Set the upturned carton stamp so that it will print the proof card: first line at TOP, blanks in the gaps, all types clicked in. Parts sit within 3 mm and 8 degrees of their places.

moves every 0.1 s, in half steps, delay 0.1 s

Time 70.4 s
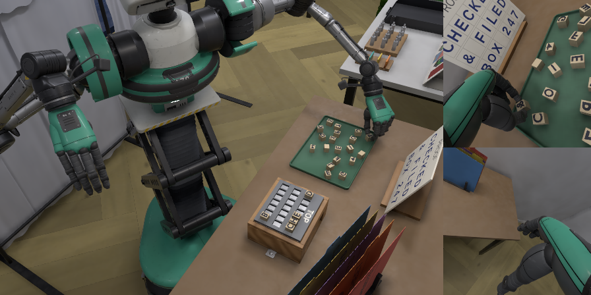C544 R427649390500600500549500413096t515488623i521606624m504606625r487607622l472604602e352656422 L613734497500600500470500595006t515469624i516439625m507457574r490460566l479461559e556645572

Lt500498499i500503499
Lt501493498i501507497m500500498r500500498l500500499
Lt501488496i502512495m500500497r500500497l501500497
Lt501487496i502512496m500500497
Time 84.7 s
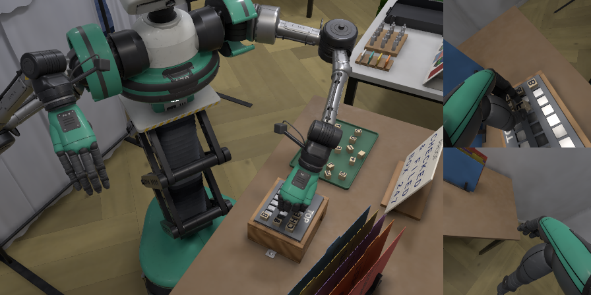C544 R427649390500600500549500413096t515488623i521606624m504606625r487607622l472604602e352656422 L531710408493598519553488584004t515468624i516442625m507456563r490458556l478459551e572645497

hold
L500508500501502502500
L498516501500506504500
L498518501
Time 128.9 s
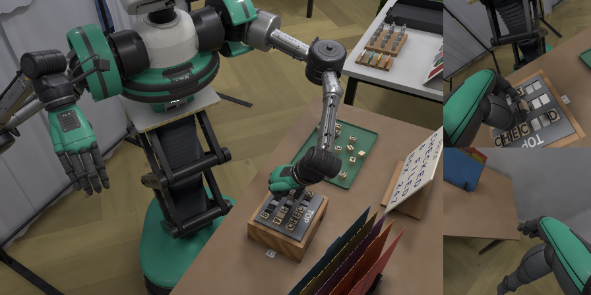C544 R427649390500600500549500413096t515488623i521606624m504606625r487607622l472604602e352656422 L535709417519598507584488448007t515469625i515439626m507455563r490457556l478459551e561648477

L502506504t501489497i502510497
L501514502t501487496i502512496
L500518500t501486496i502514496
L500514500t501485496i502514495
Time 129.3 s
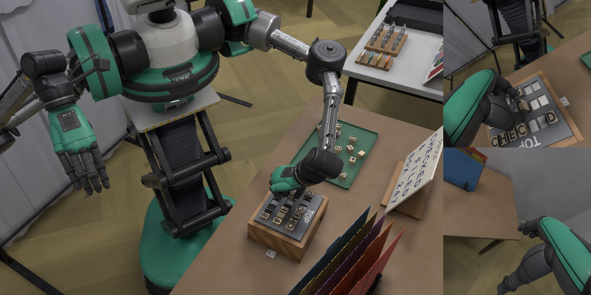C544 R427649390500600500549500413096t515488623i521606624m504606625r487607622l472604602e352656422 L535711418518598509586489450007t515469624i516439626m507455563r490457556l478459551e561649478

L498510501i502515495
L497506499t501486496i502514495
L496504500499500503500
L496504500496500506500t501487496i502512496
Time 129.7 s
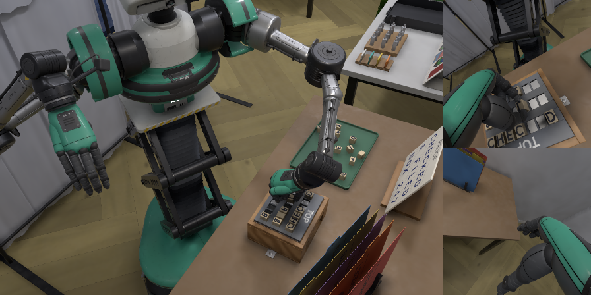C544 R427649390500600500549500413096t515488623i521606624m504606625r487607622l472604602e352656422 L535713417518598509586489450007t515469624i515439626m507455563r490457556l478459551e561650477

L501504502494500514500t501488496
L508504503492500520500t501488497
L511504504492500521500
L511502504492500521500t501485496i502513496
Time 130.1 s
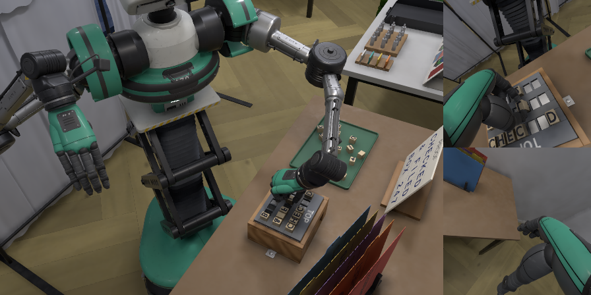C544 R427649390500600500549500413096t515488623i521606624m504606625r487607622l472604602e352656422 L535714418509599505587495450007t515469624i516440625m507455563r490457556l478459551e562652480

hold
L503500501t501487496
Li502513496
Lt501489497i502512496
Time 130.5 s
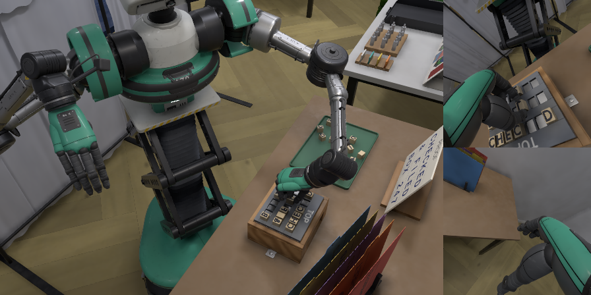C544 R427649390500600500549500413096t515488623i521606624m504606625r487607622l472604602e352656422 L536715418500600501587501450007t515469624i515439626m507455563r490457556l478459551e563653482

L500500500t501492498i501509498
L500502500t500497499i500503499
Lt500501500i500499500
hold
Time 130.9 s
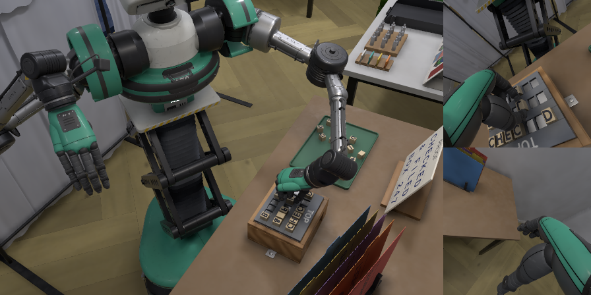C544 R427649390500600500549500413096t515488623i521606624m504606625r487607622l472604602e352656422 L536715418500600501587501451007t515469624i515438626m507455563r490457556l478459551e563654482

Lt500502500i500499500
L502498499t500502500i500498500
L504496498t500505500i499494500m500500502r500501501l500501501
L502490499t500503500i500495499m500499504r500501502l501502503
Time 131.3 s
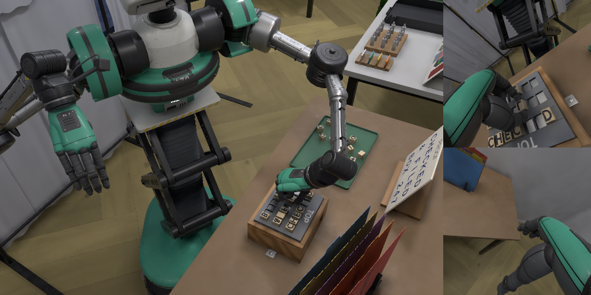C544 R427649390500600500549500413096t515488623i521606624m504606625r487607622l472604602e352656422 L536715418500600502587501451011t515471624i515436626m507455563r490457556l478459551e563654482

L500482500i500497499m500501505r500502506l501502505e503486501
L500478500496502495500m499502507r500501504
L503480496492504488500
L510488489491504486500i500501500m500501504r500502503l500500502
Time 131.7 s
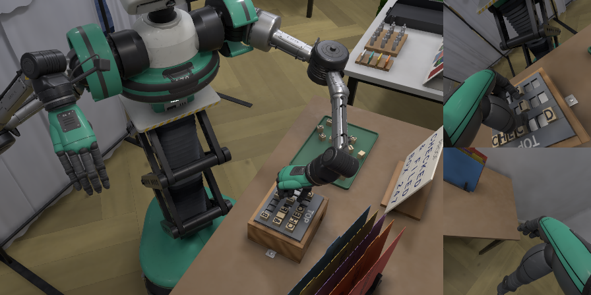C544 R427649390500600500549500413096t515488623i521606624m504606625r487607622l472604602e352656422 L537712417501600500587499450015t515474624i515432625m507456569r490459561l479461555e564651482

L517496481492504488500r500502503
L512506483m500500502r500501503l500500502
L505514493l500500502
L500518500m500499502r500499502
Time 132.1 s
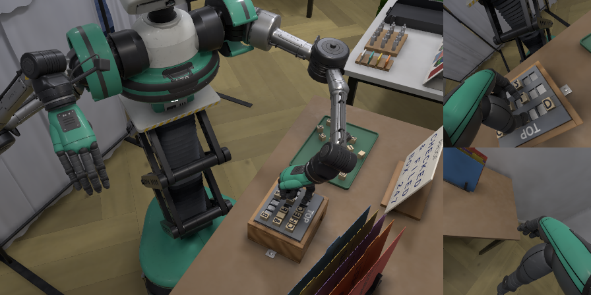C544 R427649390500600500549500413096t515488623i521606624m504606625r487607622l472604602e352656422 L539711414509600495585490448015t515474624i515432625m507457573r490461564l478461558e563650481

L501520502
L501520502l501500501
L504518500i499497501
Li499496502
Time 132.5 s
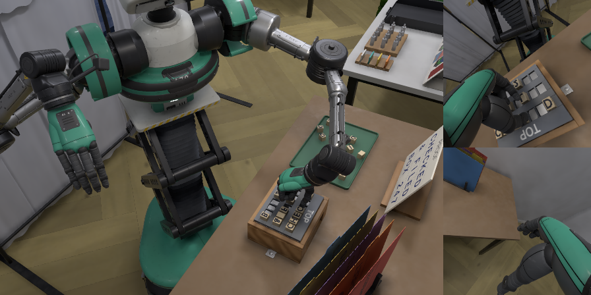C544 R427649390500600500549500413096t515488623i521606624m504606625r487607622l472604602e352656422 L539712414508600495585491448014t515474624i516435624m507456574r490460566l478461559e563651481

Li499495502
Lt500501500i499493502
L504512500i499492502
L504500500i499491502
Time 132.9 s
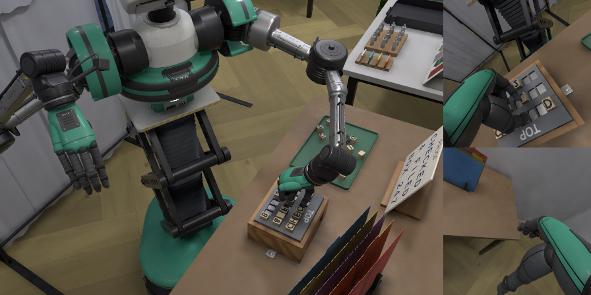C544 R427649390500600500549500413096t515488623i521606624m504606625r487607622l472604602e352656422 L539712414508600495585491448014t515475624i515435624m507456574r490460566l479461560e563651481

L507476510i499491502
L511452528497498499500i499492501e526476536
L523450567i500501500e544472574
L536468607496498502500i500504499e554482607
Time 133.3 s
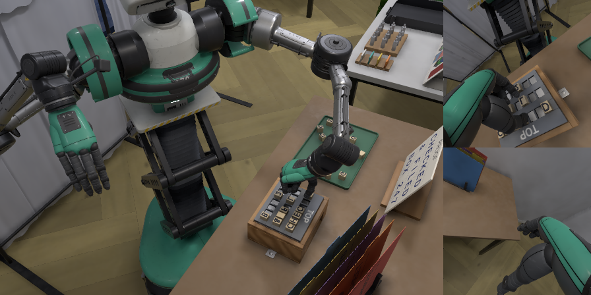C544 R427649389500600500549500413096t515488623i521606624m504606625r487607622l472604602e352656422 L541706418509599494585490449019t515475624i514426626m507456575r490460566l479461560e566648484

L545488627497496504500e550490631
L547498630498494505500i500503499e535492638
L547502630498492505500e520490639
L546502629496490506500
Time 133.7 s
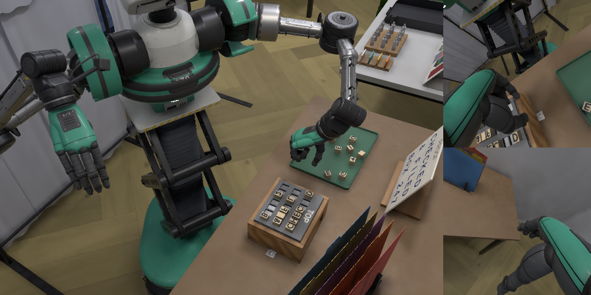C544 R427649390500600500549500413096t515488623i521606624m504606625r487607622l472604602e352656422 L550703444507599491587490452017t515475624i515430625m507456575r490460566l479461560e575645510

L545504631495488509500
L545502631494488510500
L545504631491486509500
L548508632489484510500
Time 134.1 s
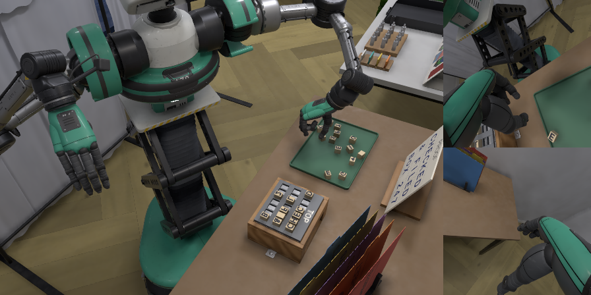C544 R427649390500600500549500413096t515488623i521606624m504606625r487607622l472604602e352656422 L559703471502599486591492460017t515475624i515431625m507456575r490460566l479461560e574641542

L547512630487482511500
L546520629485480511500e428472603
L543540621484478512500e430480585
L539560610483478510500
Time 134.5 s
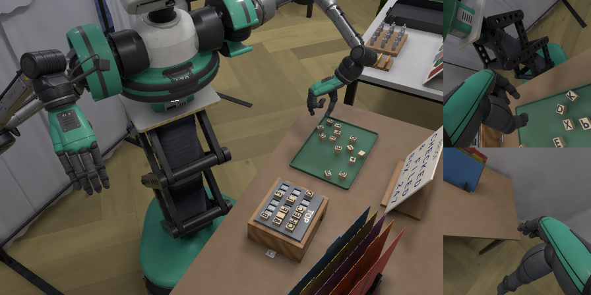C544 R427649390500600500549500413096t515488623i521606624m504606625r487607622l472604602e352656422 L568707499498597475596496474017t515475624i515431625m507456575r490460566l479461560e560634568

L528578577486482507500
L516586543487484506500
L509572518491488504500
L503550507496492502500
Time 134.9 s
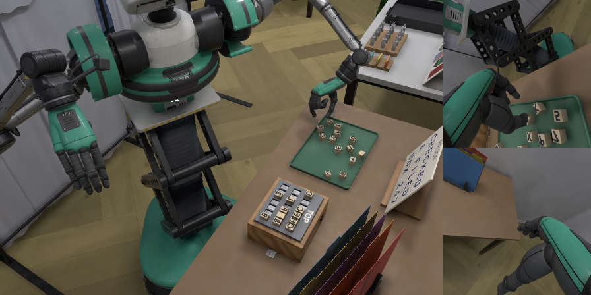C544 R427649390500600500549500413096t515488623i521606624m504606625r487607622l472604602e352656422 L573723513496593464599499488017t515475624i515431625m507456575r490460566l479461560e553633575

L499528503
L498514501
L499506498497500499500
hold
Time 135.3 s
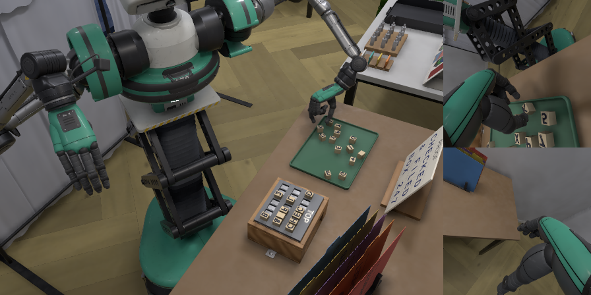C544 R427649390500600500549500413096t515488623i521606624m504606625r487607622l472604602e352656422 L574729513497593463599500490017t515475624i515431625m507456575r490460566l479461560e555634573

L500500500500500500500
hold
L500498500
L501496497
L503498496501498502500
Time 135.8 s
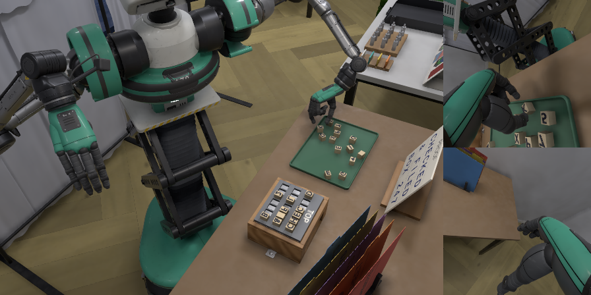C544 R427649390500600500549500413096t515488623i521606624m504606625r487607622l472604602e352656422 L574729513497593463599499490017t515475624i515431625m507456575r490460566l479461560e555634573

L502504495
L502510495
L501516493
L498520492t500497500i500503500
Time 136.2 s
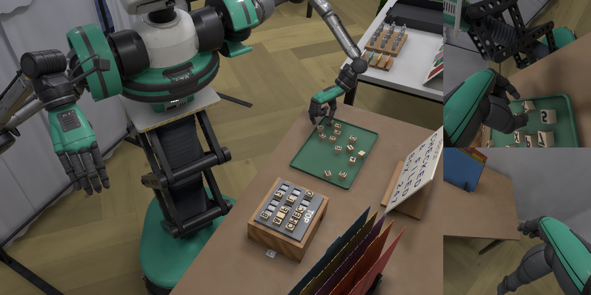C544 R427649390500600500549500413096t515488623i521606624m504606625r487607622l472604602e352656422 L574730512496593463600500491017t515475624i515431625m507456575r490460566l479461560e556634572

L498516492t500495500i500505500
L500512496
Lt500495500i500505500
L500502500t500496500i501505500
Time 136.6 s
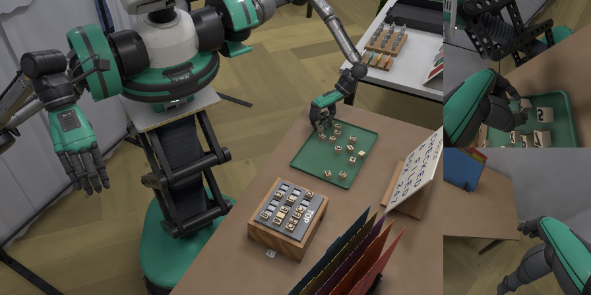C544 R427649390500600500549500413096t515488623i521606624m504606625r487607622l472604602e352656422 L574733510496593463600500491011t515471624i515435625m507456575r490460566l479461560e558635570

Lt500496500
Lt501496499i501504499m500500499
Lt501491497i501509497m500500497r500500497l500500498
Lt501487495i502513495
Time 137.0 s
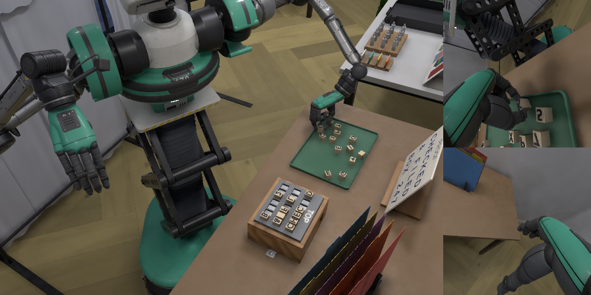C544 R427649390500600500549500413096t515488623i521606624m504606625r487607622l472604602e352656422 L574734510496593463600500491007t515469625i516437626m507456574r490460566l479461560e558635570

Lm500500497r500500497l501500497
L499492498t501486496i502513496m500500497r500500497l501499497
L499482498m500500497r500500497
L500458500502502499500m500500497r500500497l500500498
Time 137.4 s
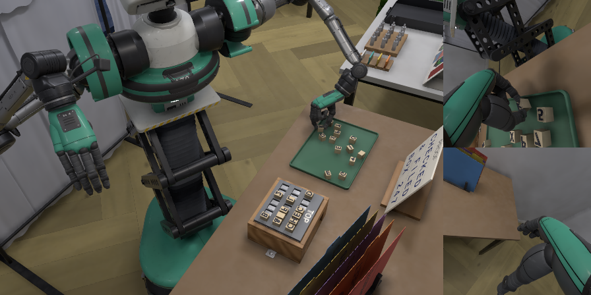C544 R427649390500600500549500413096t515488623i521606624m504606625r487607622l472604602e352656422 L574733510496593463600500491006t515468624i516439625m507456570r490460562l479460556e558635570

L498430496502504499500i502514496m500500497r500500497l500500498
L491404477501508497500
L483390455503510496500m500500497r500499498l500499498e485496514
L474406424505512496500
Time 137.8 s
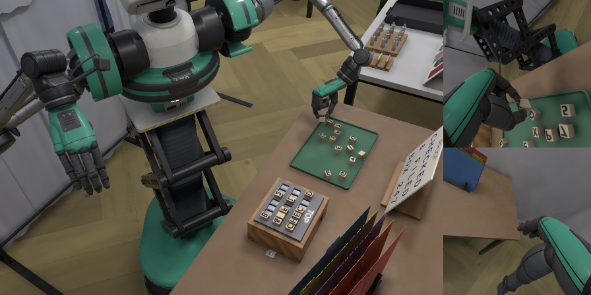C544 R427649390500600500549500413096t515488623i521606624m504606625r487607622l472604602e352656422 L573716507496593464599499487006t515468624i515439625m507456567r490460559l479460553e554633574

L466432397505514497500m500500497r500499498l500499498
L462458379505516496500
L461474372505516496500
L457484370503516496500t502486496m500499499r499498499l500499499
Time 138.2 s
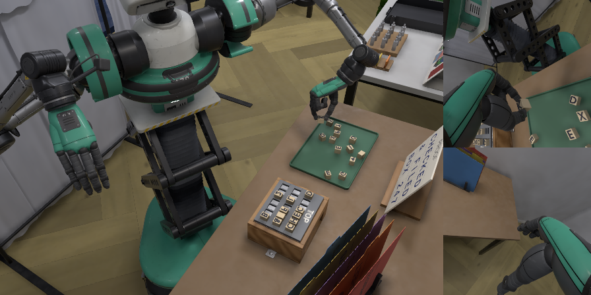C544 R427649390500600500549500413096t515488623i521606624m504606625r487607622l472604602e352656422 L566704485496595468597496476006t515468624i515439625m507456564r491459557l478459551e560635568

L457490370502516495500
L457494370501516493500
L457498370502516495500e538520366
L458498371502516495500
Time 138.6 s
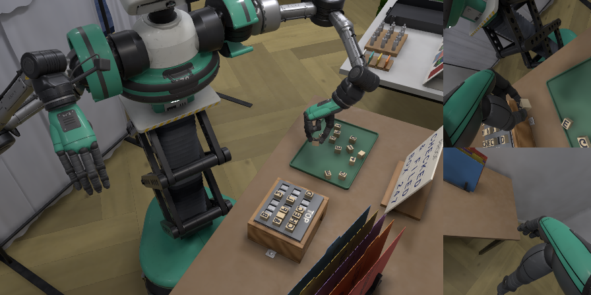C544 R427649390500600500549500413096t515488623i521606624m504606625r487607622l472604602e352656422 L557702457496596471593493464006t515468624i515439625m507455563r490457556l478458551e573641544

L460496371501516493500
L458498371501516493500
L458498371501514493500e481506358
L463508387499510494500e472502376
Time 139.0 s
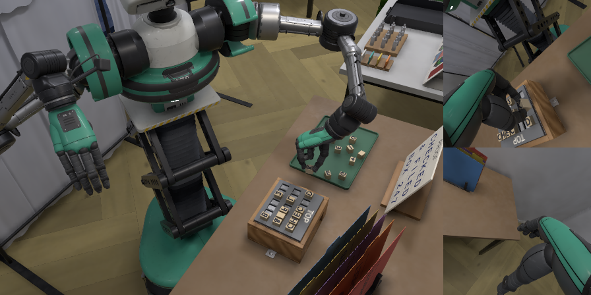C544 R427649390500600500549500413096t515488623i521606624m504606625r487607622l472604602e352656422 L548702430496597474588491453006t515468624i515439625m507455563r490457556l478458551e576644513

L471520407500508496500
L484530443498506496500
L494536474498504496500
L501528493499502498500
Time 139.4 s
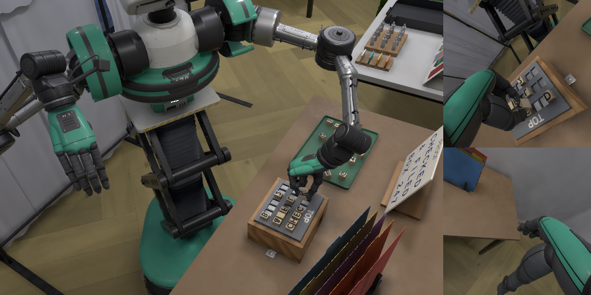C544 R427649390500600500549500413096t515488623i521606624m504606625r487607622l472604602e352656422 L543706413498597475585489448006t515468624i515439625m507455563r490457556l478458551e570646491

L502518499
hold
hold
hold
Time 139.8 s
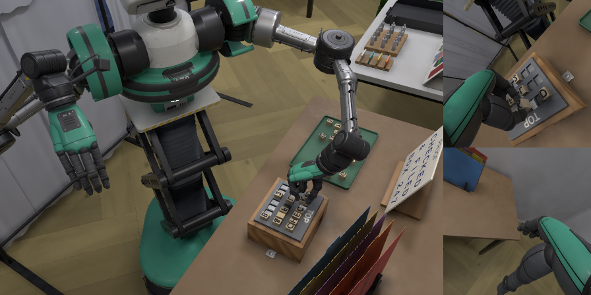C544 R427649390500600500549500413096t515488623i521606624m504606625r487607622l472604602e352656422 L543709413498597475584488448006t515468624i515439625m507455563r490457556l478458551e569648490

hold
L504498503501504502500
L504500503502508504500
L503508501504508503500
L500514500
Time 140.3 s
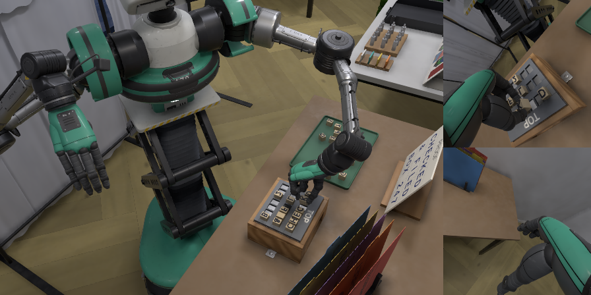C544 R427649390500600500549500413096t515488623i521606624m504606625r487607622l472604602e352656422 L543710413496597476583490445006t515468624i515439625m507455563r490457556l478458551e568648489

L500516500
L501516502
L498512501
L497506499
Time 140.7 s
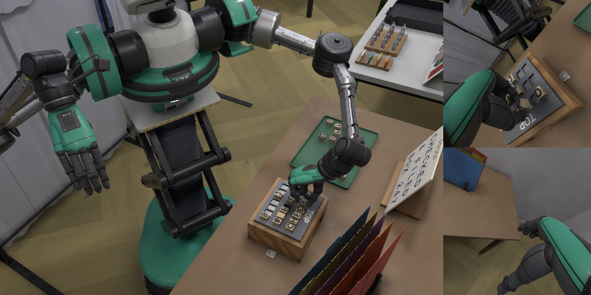C544 R427649390500600500549500413096t515488623i521606624m504606625r487607622l472604602e352656422 L543713413495597477582491444006t515468624i515439625m507455563r490457556l478458551e568649488

L497504499498500501500
L496504500498500505500
L501504502495500513500
L508504503492500520500
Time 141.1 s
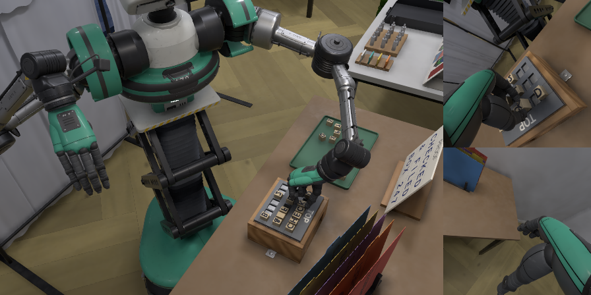C544 R427649390500600500549500413096t515488623i521606624m504606625r487607622l472604602e352656422 L543714413493597476582492444007t515468624i515439625m507455563r490457556l478458551e567650488

L509504505491500522500
L508504503492500521500
L505502502495500513500
hold
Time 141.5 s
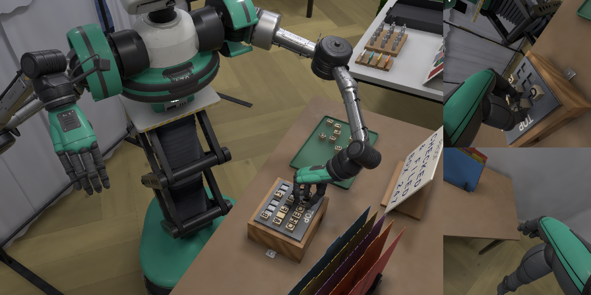C544 R427649390500600500549500413096t515488623i521606624m504606625r487607622l472604602e352656422 L544715413478593470583501444007t515468624i515439625m507455563r490457556l478458551e568654491

hold
L500500500t501490497i502510496
L500502500t500497499i500504499
Lt500501500i500499500
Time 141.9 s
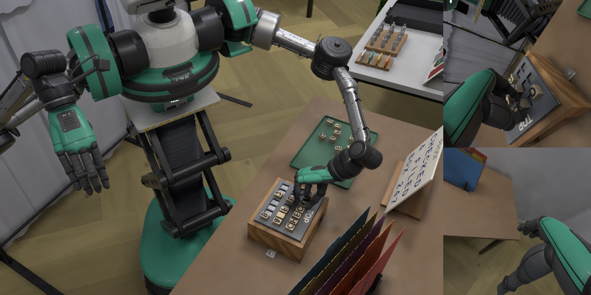C544 R427649390500600500549500413096t515488623i521606624m504606625r487607622l472604602e352656422 L544715413478593470583502444007t515468624i516438625m507455563r490457556l478458551e568654491

L502500499t500501500i500499500
Lt500502500i500498500
L502496499502500499500t500502500i500498500e501490497
L502488499505498493500t500504500i500496500m500500502r500501501l500501501
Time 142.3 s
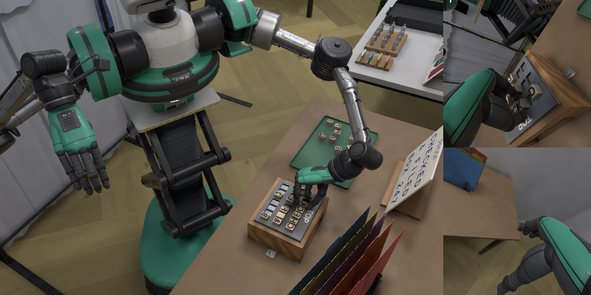C544 R427649390500600500549500413096t515488623i521606624m504606625r487607622l472604602e352656422 L544715413478593470583502444010t515470624i515436626m507455563r490457556l478458551e568654491

L499482498511496486500m500499504r500503503
L497478495519496475500m499500506r500502506l501502505
L498478492526494470500m499500506l501501504
L505484482528494466500r500500503l501501506
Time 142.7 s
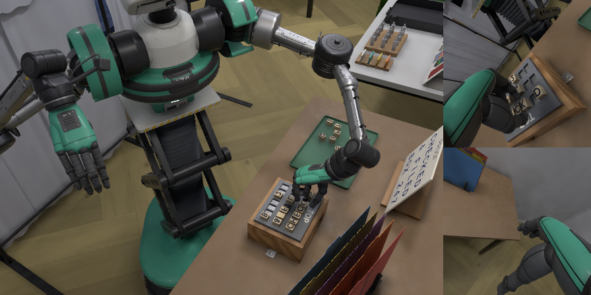C544 R427649390500600500549500413096t515488623i521606624m504606625r487607622l472604602e352656422 L545712413491597480584497446015t515474624i515432626m506455568r490460560l478460554e568650488

L513496476526494467500m500502505r500500502
L509506482516496479500r500500502l501501503
L504514494m500501503r500500502l500500502
L501518502r500500502l500500501
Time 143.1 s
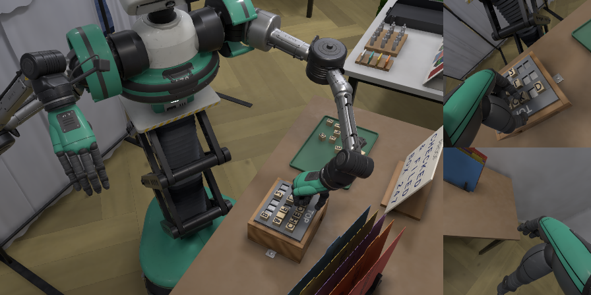C544 R427649390500600500549500413096t515488623i521606624m504606625r487607622l472604602e352656422 L547711409509599495585489448015t515474624i515432626m506457573r490460564l479461559e561647477

L501522502r500500502
L503522501
Li499497501
hold
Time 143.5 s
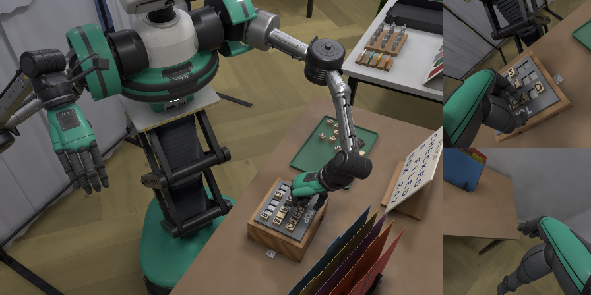C544 R427649390500600500549500413096t515488623i521606624m504606625r487607622l472604602e352656422 L546712410509599495585490448013t515474624i516435624m506456574r490460566l479461559e560648477

Li499496501
Lt500502500i499494501
L504512498i499493501
L504502500t500501500i499492502e504492503
L506474504500492500500e511480515
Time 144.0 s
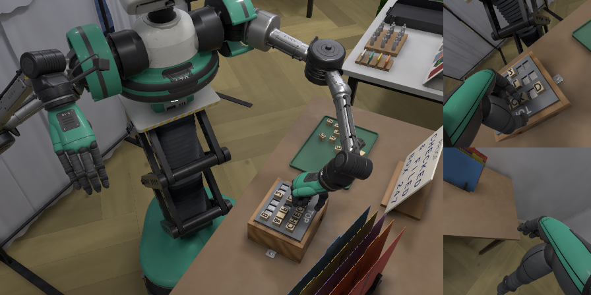C544 R427649390500600500549500413096t515488623i521606624m504606625r487607622l472604602e352656422 L547712410509599495585490448015t515476624i515434624m506456574r490460566l479461559e561648477

L510448515500480500500i499493502
L521450543499458503500i500501500
L536470569499436503500i500503499
L541490580500422504500i500504499e560494633
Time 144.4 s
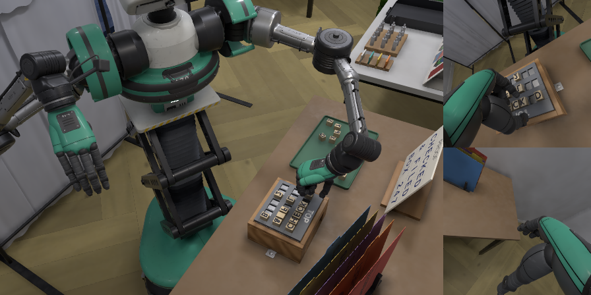C544 R427649390500600500549500413096t515488623i521606624m504606625r487607622l472604602e352656422 L550704416510599497594490468018t515475624i515428626m506456574r490460566l479461559e566644484

L540498578498420505500e545492636
L539502572499422507500i500501500e529494635
L536500569499422507500e516492630
L536502569498420505500
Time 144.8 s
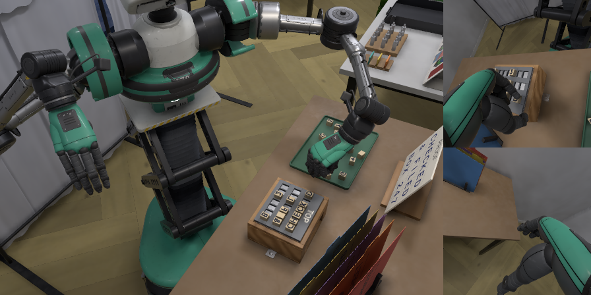C544 R427649390500600500549500413096t515488623i521606624m504606625r487607622l472604602e352656422 L558703432507600501596493525017t515475624i515430626m506456574r490460566l479461559e576643513

L536506569497420504500
L536512569497422504500
L534520566497422504500
L530536559497422504500
